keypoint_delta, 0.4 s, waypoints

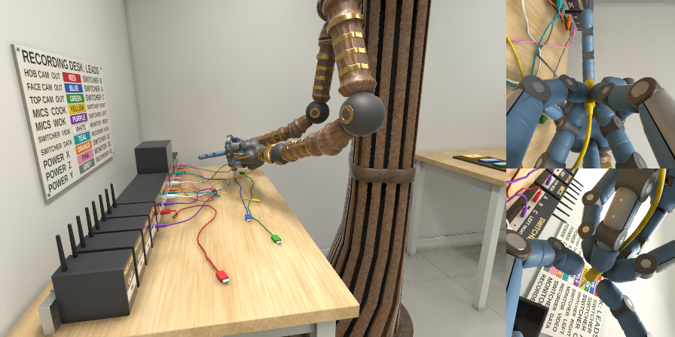R -119 271 1313, -28 -7 -96, -11 -99 11, 25, tips 0 -23 162, 143 0 160, 0 22 163, -142 0 160. L -93 267 1307, -68 12 72, -57 -71 -42, 8, tips 0 14 178, 16 0 176, 1 -13 179, -12 1 178. Base. Camera 436, -1 25 97, 100 3 0

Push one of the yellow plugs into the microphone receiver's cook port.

R512501537501510499498497499t500497500i503500498m500504500r498500498 L510511495503510500496498495t500493497i494500497m497512493r508498496 B500500500
